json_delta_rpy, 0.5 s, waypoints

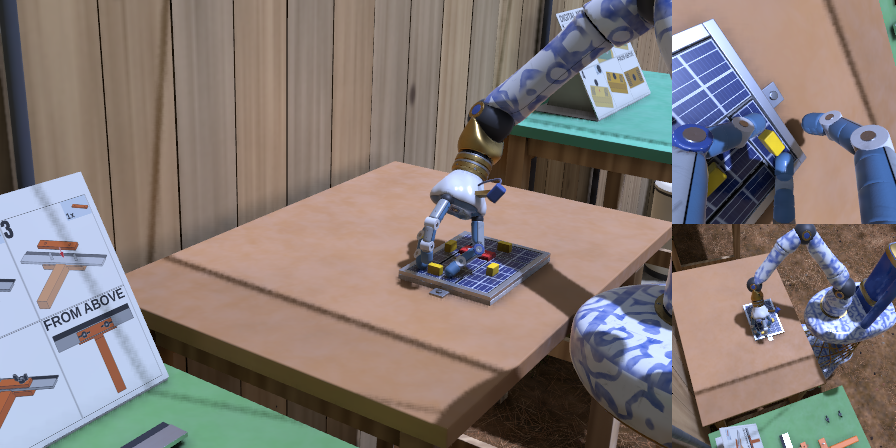R 471 43 37, -4 65 -76, 85 42 31, 38, tips 0 -27 146, 23 13 147, -24 14 146. Camera -203 1169 592, 57 -74 -36, -79 -62 2

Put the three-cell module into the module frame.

{"arm": {"position": {"x": -3.3, "y": 0.0, "z": 32.9}, "grip": 0.36, "thumb": {"thumb_x": 0.0, "thumb_y": -9.2, "thumb_z": 0.1}, "index": {"index_x": 8.1, "index_y": 4.6, "index_z": 0.0}, "middle": {"middle_x": -7.6, "middle_y": 3.9, "middle_z": 0.0}}}
